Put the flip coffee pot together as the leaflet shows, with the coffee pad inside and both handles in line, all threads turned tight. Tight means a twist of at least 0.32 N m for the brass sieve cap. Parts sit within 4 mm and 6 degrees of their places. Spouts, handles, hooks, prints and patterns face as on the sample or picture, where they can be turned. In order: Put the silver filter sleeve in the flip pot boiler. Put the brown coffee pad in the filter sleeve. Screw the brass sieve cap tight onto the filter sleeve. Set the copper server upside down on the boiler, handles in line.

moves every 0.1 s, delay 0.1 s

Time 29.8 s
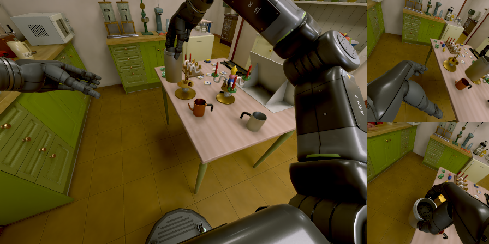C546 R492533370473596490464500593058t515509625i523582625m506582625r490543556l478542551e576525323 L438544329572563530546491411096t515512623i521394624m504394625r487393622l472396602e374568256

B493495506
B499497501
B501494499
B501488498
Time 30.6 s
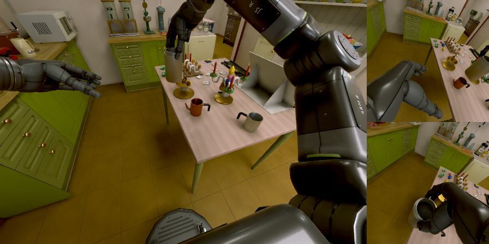C546 R493534369474596490464500593058t515509625i523582625m506582625r490543556l478542551e579525322 L439544329572563530545490411096t515512623i521394624m504394625r487393622l472396602e376568256

B503458495
B503454495
B504449494
B504446493
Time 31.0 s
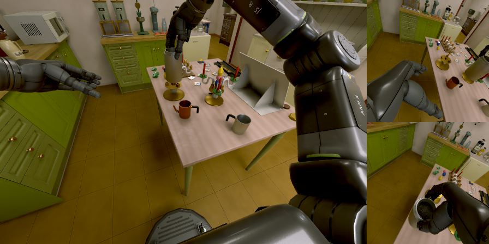C546 R492534369474596490464500593058t515509625i523582625m506582625r490543556l478542551e578525322 L439544329572563530545490411096t515512623i521394624m504394625r487393622l472396602e375568255

B504442493
B504438493
R502499499 B504436492
B505435492
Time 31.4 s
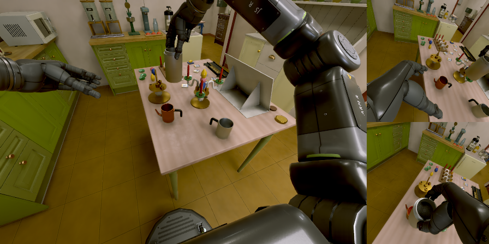C546 R492534369474596490464500593058t515509625i523582625m506582625r490543556l478542551e578525322 L439544329572563530545490411096t515512623i521394624m504394625r487393622l472396602e375568255

B505432491
B505430492
B504430491
Rt501534494 B505430492
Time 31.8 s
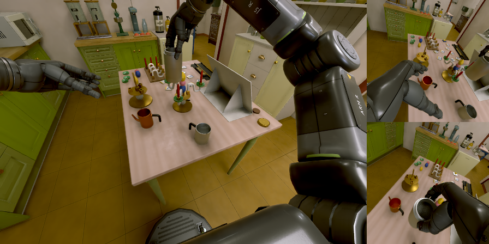C546 R492534369474596490464500593058t515509625i523582625m506582625r490543556l478542551e578525322 L439544329572563530545490411096t515512623i521394624m504394625r487393622l472396602e375568255

B505431491
B505431492
B504434492
B504436492
